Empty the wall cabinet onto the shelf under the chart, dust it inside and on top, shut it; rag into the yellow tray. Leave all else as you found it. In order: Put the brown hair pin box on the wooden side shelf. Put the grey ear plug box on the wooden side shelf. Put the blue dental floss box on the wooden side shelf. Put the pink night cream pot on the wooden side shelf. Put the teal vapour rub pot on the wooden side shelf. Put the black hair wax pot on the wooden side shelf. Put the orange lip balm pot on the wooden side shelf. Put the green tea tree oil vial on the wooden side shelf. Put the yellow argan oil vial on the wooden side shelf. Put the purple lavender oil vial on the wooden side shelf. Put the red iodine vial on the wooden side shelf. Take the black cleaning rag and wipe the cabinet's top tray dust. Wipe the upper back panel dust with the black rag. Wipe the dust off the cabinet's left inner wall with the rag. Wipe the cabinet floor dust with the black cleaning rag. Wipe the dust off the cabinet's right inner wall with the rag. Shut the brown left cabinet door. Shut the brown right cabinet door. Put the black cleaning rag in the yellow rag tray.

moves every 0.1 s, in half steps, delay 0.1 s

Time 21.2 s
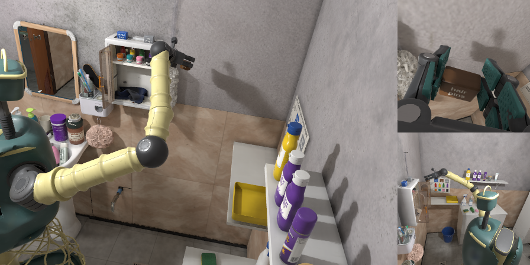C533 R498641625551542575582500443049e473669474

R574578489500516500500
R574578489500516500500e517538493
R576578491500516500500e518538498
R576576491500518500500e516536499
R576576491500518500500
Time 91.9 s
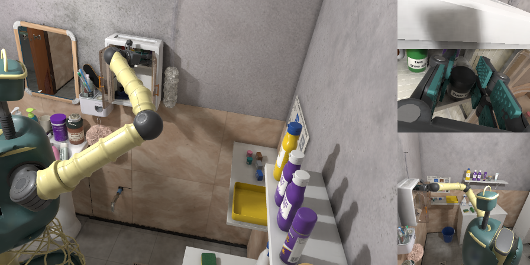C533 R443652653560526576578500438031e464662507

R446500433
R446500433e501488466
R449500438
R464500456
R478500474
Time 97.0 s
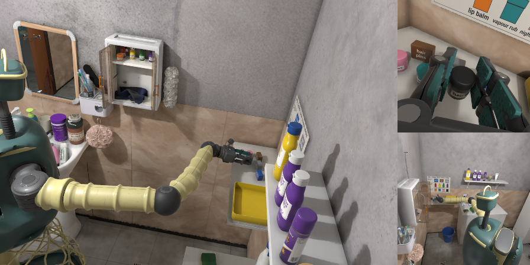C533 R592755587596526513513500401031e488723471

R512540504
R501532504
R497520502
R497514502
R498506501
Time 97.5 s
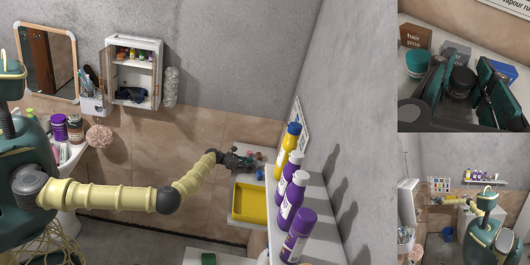C533 R597766587596526511512500401031e488729476

R498502501500502500515
R498502501500502500514
hold
hold
hold
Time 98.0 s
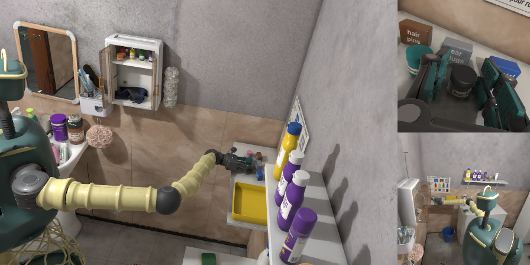C533 R596767588596526510511500401046e488729476

hold
hold
R487496499
R472490497
R451480494500498500500e500498467
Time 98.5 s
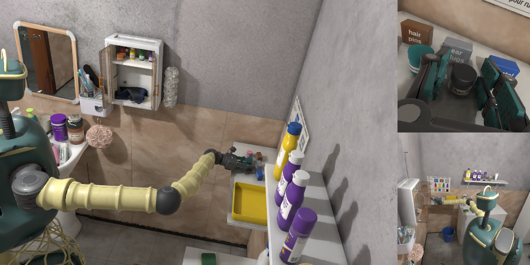C533 R595767587596526511511500401046e488729476

R431470493500494500503e499488455
R425452492500488500503e497476440
R423432493500480500494
R425422494500474500500
R427422498500470500500
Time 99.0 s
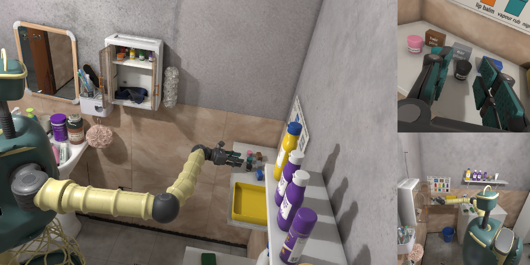C533 R576755585594526522522500403041e487724461

R423422503500468500500
R419426508500468500500
R416430514500470500500
R412436519500470500500
R409438522500468500500
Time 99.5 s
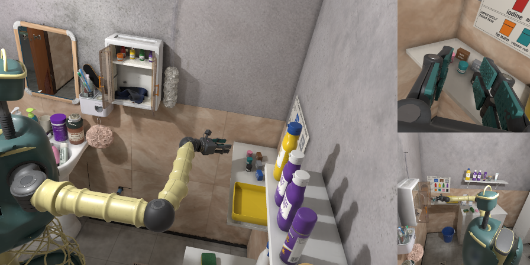C533 R554735588584526547549500413041e483715444

R409438519500468500500
R409438519500470500500
R409438519500470500500
R411438520500468500500e486476475
R411438520500468500500e487478477
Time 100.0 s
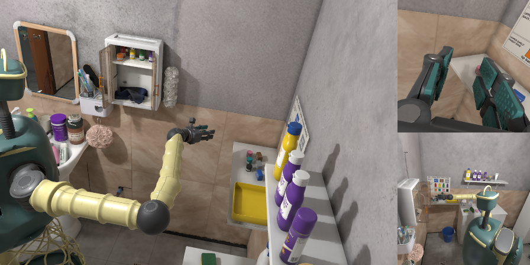C533 R530718593568526569571500430041e479707434

R409440519500468500500
R408438520500468500500
R406436521500468500500
R406438521500468500500
R408438520500468500500
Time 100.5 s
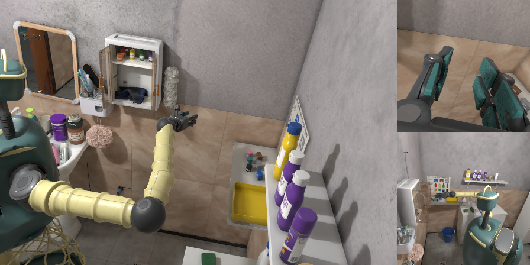C533 R505702598546526585588500453041e475699430

R411438520500468500500
R409438519500468500500e488460503
R408438520500468500500e489462505
R408438520500468500500e489462509
R409438519500470500500e493468514
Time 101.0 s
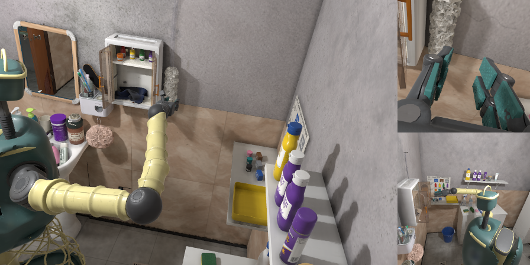C533 R480686603520526595598500480041e472688429

R407438518500470500500e499478520
R407438518500468500500e506490527
R408438520500468500500
R408438520500468500500
R408438520500468500500
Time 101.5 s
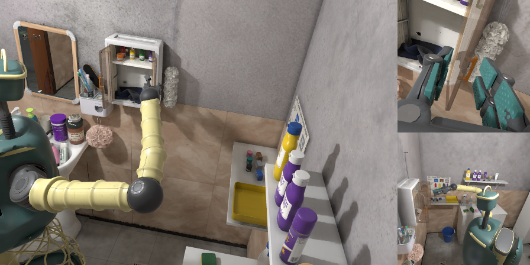C533 R456670608493526596600500508041e472683435

R408438520500468500500
R410444528501470502500
R412450541503474501500
R420464560502482499500
R426476577500488500500
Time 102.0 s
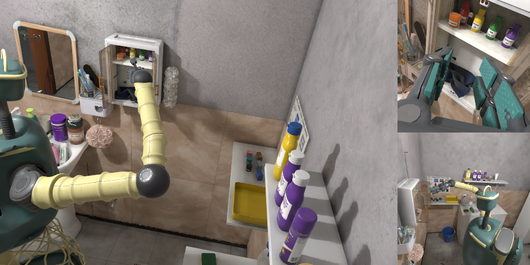C533 R432655616469526591595500533041e476682452

R434488589501494502500
R445496591
R454498587
R461500578
R474500558
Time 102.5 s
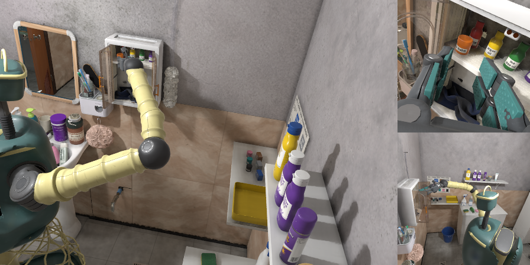C533 R417653640465526590593500537041e474671476

R487500535
R496500512
R499498503500500500500
R500498500
hold
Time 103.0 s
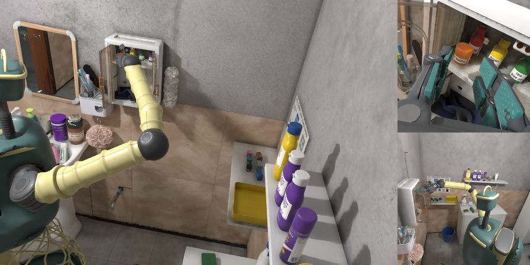C533 R414652646465526590593500537041e472668485

R499500503
R495500511
R488502525
R481502541
R476502551
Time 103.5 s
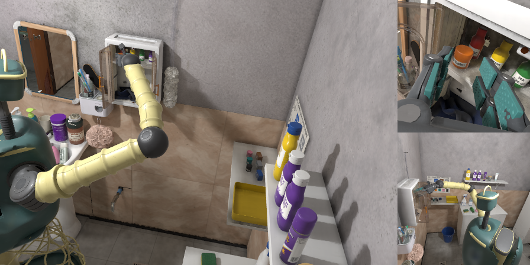C533 R412653650465526590593500536041e471667488

R476502551
R479502545e483484540
R485502536e485486532
R489502527e490490521
R493502514e496496512
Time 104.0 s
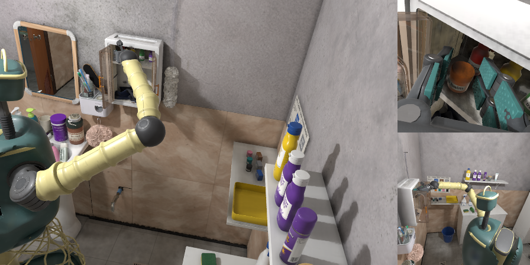C533 R407653662465526590593500537041e467664499

Re498498501
hold
R501498497500500500485
hold
hold
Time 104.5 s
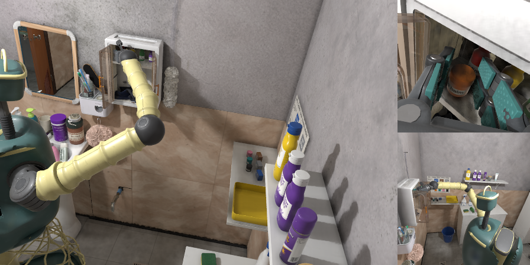C533 R407653663465526590593500537032e467663501

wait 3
R501494494
R506488484
R513490465
R521496448
R529498431
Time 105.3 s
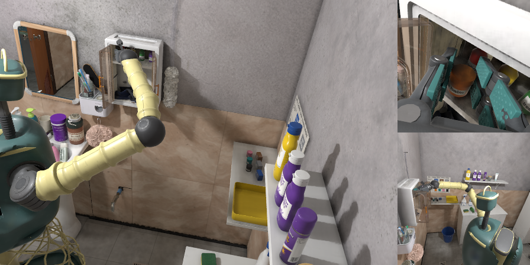C533 R408652659465526590593500536032e468664497

R532498421
R529500421
R525500429e517524431
R518500450e511518452
R512500471e507514471
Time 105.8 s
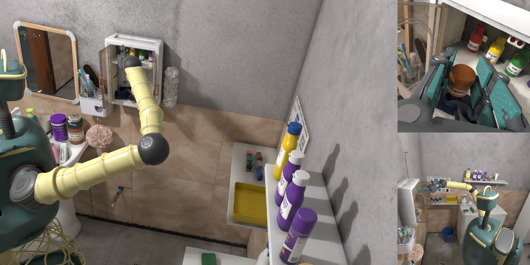C533 R416652639465526590593500536032e473670478

hold
R501498497
R498498501
hold
R500500500
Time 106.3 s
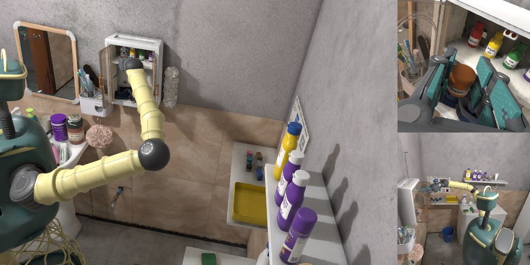C533 R418652635465526590593500537032e474672474

R507500488
R514500474
R529502452
R544506435500502500500
R560514427500506500500
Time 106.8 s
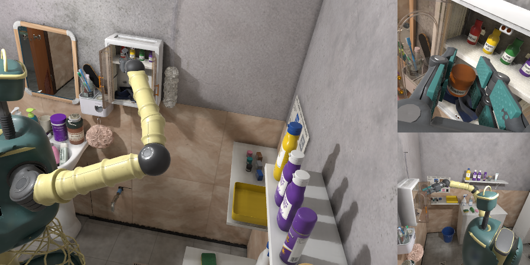C533 R421652629465526590593500536032e475675469

R570520428500512500500
R578532437500516500500
R580538447500520500500
R586546460499524498500
R589550468499526498500
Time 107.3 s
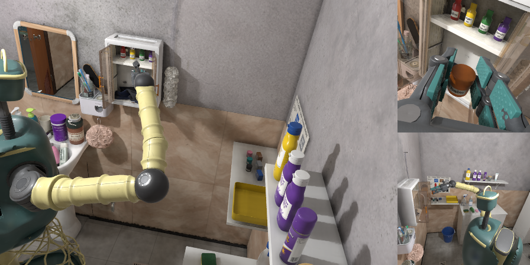C533 R441659611476525594597500524032e475684445

R588554473498528501500
R589556475498530501500
R589554475499530498500
R589554475499530498500
R589556475498530501500
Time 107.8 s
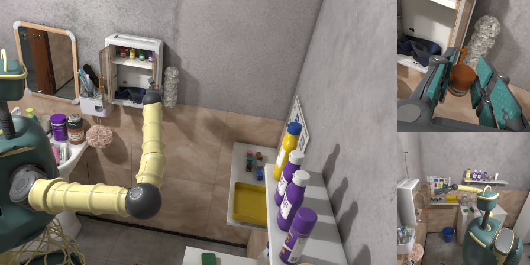C533 R466674602501525597600500499032e471685430

R591556474500530500500
R589554475499530498500
R589554475500530500500
R589556475500530500500
R591556474500530500500
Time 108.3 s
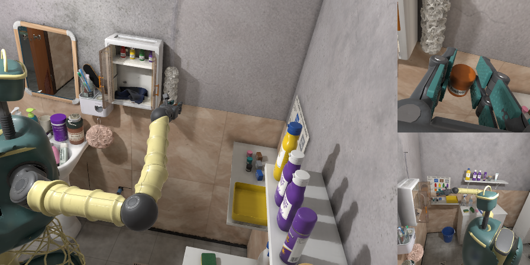C533 R491689595527526593596500472032e469690422

R591554474500530500500
R589554475500530500500
R587554476499530498500e513538506
R590554477499530498500e514538507
R591556474500530500500
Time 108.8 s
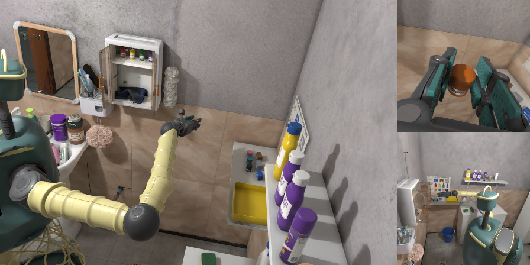C533 R516705587551526582585500447032e472700421

R589554475500530500500
R589554475500530500500
R589556475500532500500
R589556475500532500500
R589554475500530500500
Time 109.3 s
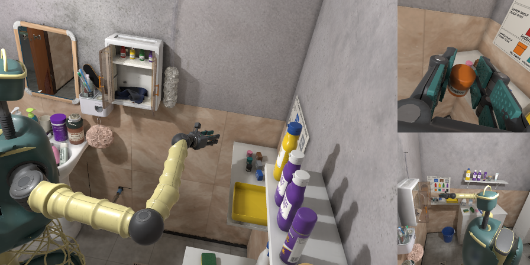C533 R541721579572526565567500426032e475708424

R589554475499530498500
R587554476499530498500
R586558482502530499500
R587562486500530500500e521532551
R587566493500532500500
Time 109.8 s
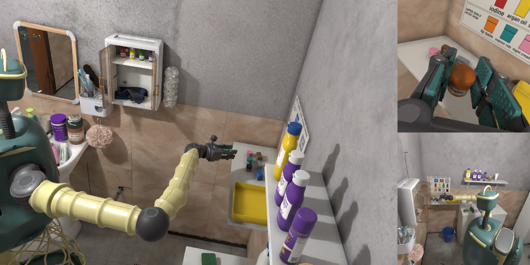C533 R565736572587526543544500410032e479713433

R583566498500532500500
R578566506499530498500
R571564510499528498500
R557564510500522500500
R536558507500514500500
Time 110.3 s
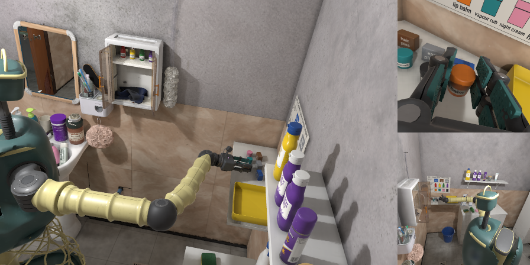C533 R588754571595526517518500402032e485721452

R517544503
R502532503500502500500
R498520504
R498514504
R498508501
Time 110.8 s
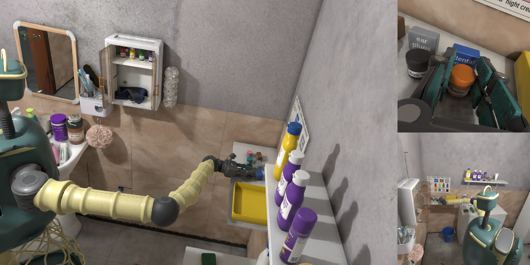C533 R593766571596526511511500401032e487726459

R497502499500500500515
R498504501500500500513
hold
R498498501
hold
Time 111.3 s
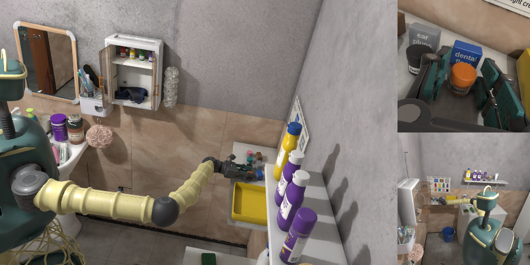C533 R593767571596526511512500401045e487727459

hold
hold
R487496499
R470490498
R448480494
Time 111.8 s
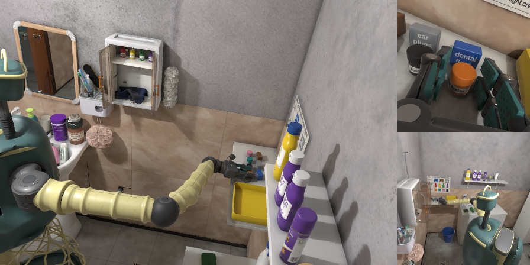C533 R592767571596526511512500401045e487727459

R429468494500498500497
R423450493502492499500
R426432493502484499493
R426422493502480499500
R425418499502478499492e482478436
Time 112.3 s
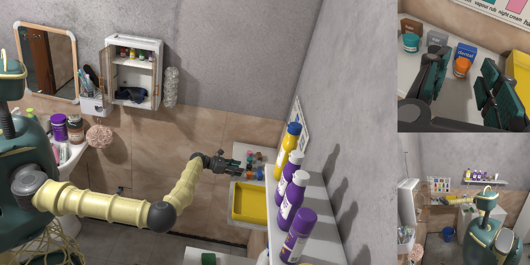C533 R575756569595525517518501402045e484721447

R422422508502478499500
R417428516501478497500
R414430523502478496500
R412436527503478498500
R412438529502478499500
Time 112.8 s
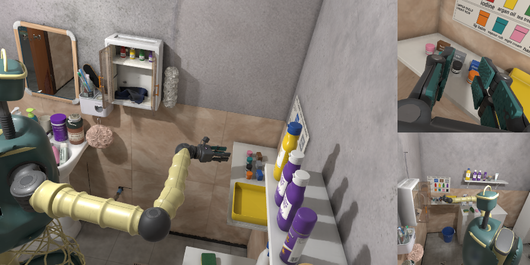C533 R553736572590523537537502407037e480715433

R413440531501478497500
R413440531502478499500
R411438532502478499500
R413438531503478498500
R411440532502478496500
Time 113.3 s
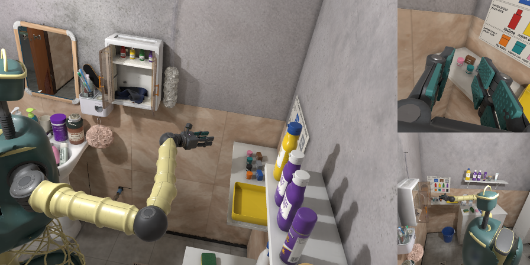C533 R529720580581521554555503417037e477709429

R412440529501478497500e494480499
R412440529502478499500
R410438530502478499500
R410438530502478499500
R413440531502478499500
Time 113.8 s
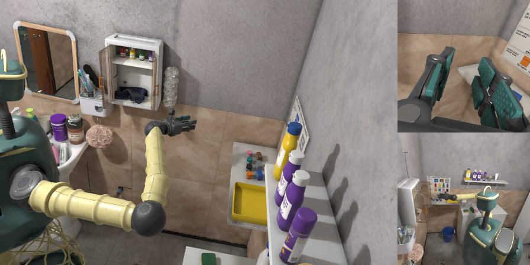C533 R505704588569518570571503429037e476702429

R413442531503478498500
R413442528502478496500
R412440529501478497500
R410440530502478499500e498468518
R410440530502478499500e498470523
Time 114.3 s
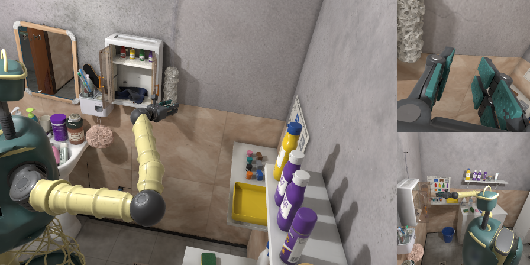C533 R481687596554515583583502445037e474692432

R413442528502478499500
R412440529503476498500
R412442529503478498500
R412440529501478497500
R412440529501478497500
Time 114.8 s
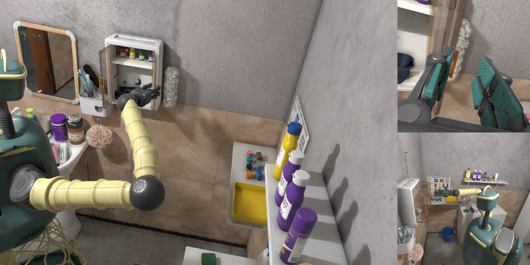C533 R456671605536513592593502463037e473682439

R413442531503478498500
R419446544503480498500
R430452561502482499500e496462567
R448466582502486499500e500470584
R470480596502492499500e502476597
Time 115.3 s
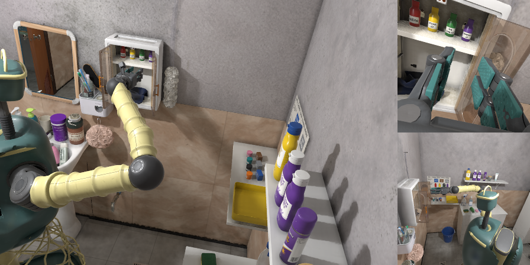C533 R434655616519511598598500481037e471670452

R488490606500496500500e501482604
R500498605
R505502599
R508502588
R507502562
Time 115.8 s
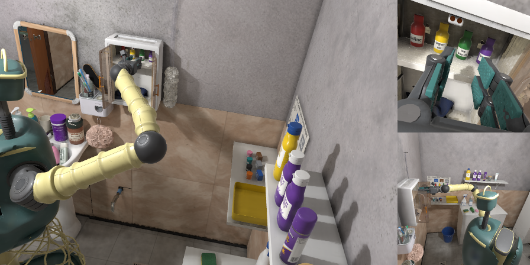C533 R431653644515511598599500485037e470665479

R507500536
R505498516
R502500503
hold
hold
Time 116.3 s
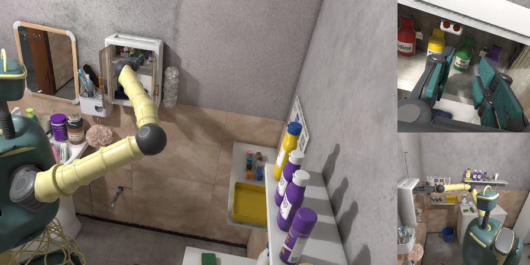C533 R432653653515511598599500485037e470665488

R502500513504500499500
R504500528506500498500
R508504545506500498500
R509504554506500498500
R506504553504500499500
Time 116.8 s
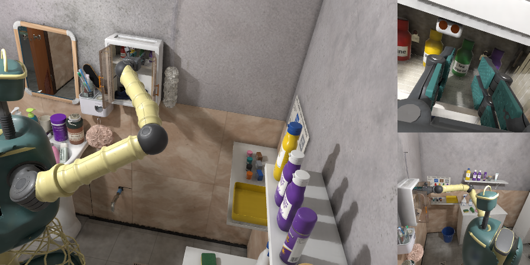C533 R433653659515507599599500485037e471667493

R506504549503500501500
R504502538
R504500528
R502500513
hold
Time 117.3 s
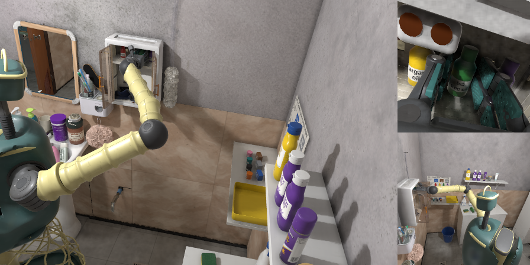C533 R435654671515505599599500485037e470670504

R500500500
R500500500500500500486
R498500501
hold
hold
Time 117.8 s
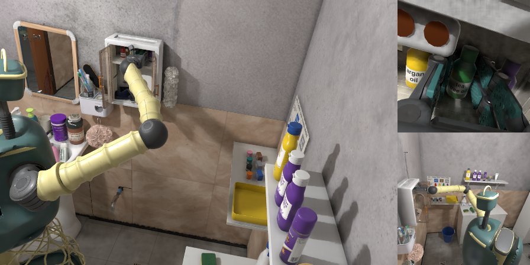C533 R435654672515505599599500485028e470670504

hold
R498500501500500500495
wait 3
R499494491
R498488482
R495490463
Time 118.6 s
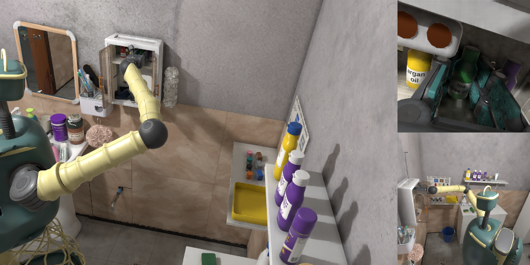C533 R435654671515505599599500485028e470670504

R491496446
R489498428
R489498418
R487498415
R487500418
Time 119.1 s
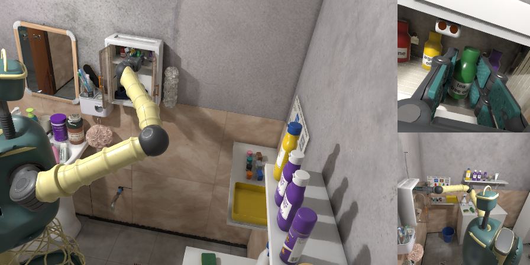C533 R433652655515505599599500485028e472669490

R488500424
R489500433
R491500451e504506455
R495500470
R498500489
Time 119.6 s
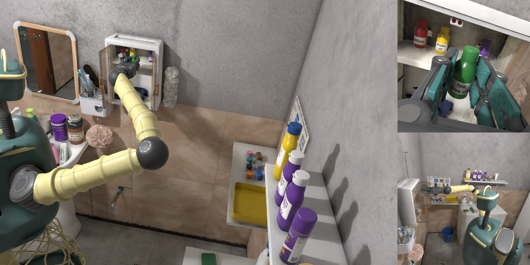C533 R429652635515505599599500485028e473670472

hold
hold
hold
R500500486
R499500469
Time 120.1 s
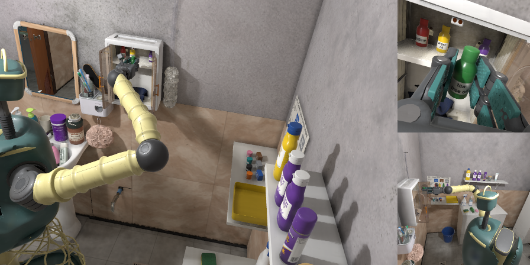C533 R429652634515505599599500485028e473670471

R500500442
R505504420500502500500
R522514409500506500500
R539526410500510500500
R559540430500514500500
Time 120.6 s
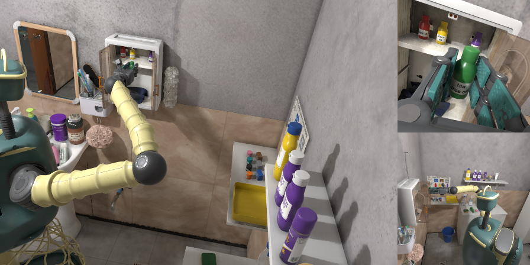C533 R431654617517505598599500483028e473673454

R576550455498518501500
R589558482498520501500
R593558499500522500500e517546493
R593560511499522498500e520544508
R593560513500522500500
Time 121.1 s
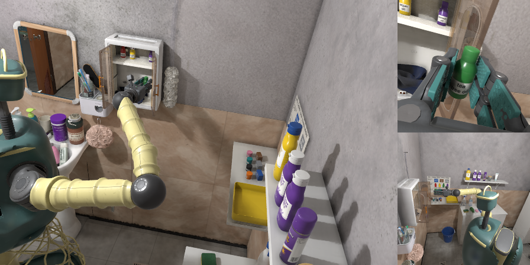C533 R452667606533505594594500467028e475685441

R591558514500524500500
R591558514500524500500
R591558514500522500500
R591560514500522500500
R590558513500522500500
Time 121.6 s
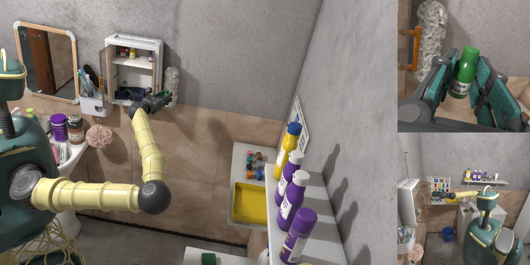C533 R478684609551505586586500449028e479695444

R590558513500522500500
R589558516500522500500
R591558514500524500500e516540535
R591558514500524500500e514536536
R591558514502522499500
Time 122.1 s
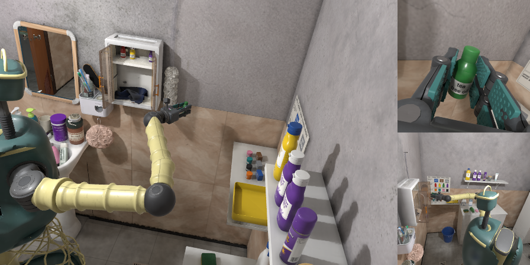C533 R503700612568506573573500432028e483704452

R590558513502522499500
R588558514500522500500
R588558514500522500500
R591560514500522500500
R591558514500522500500
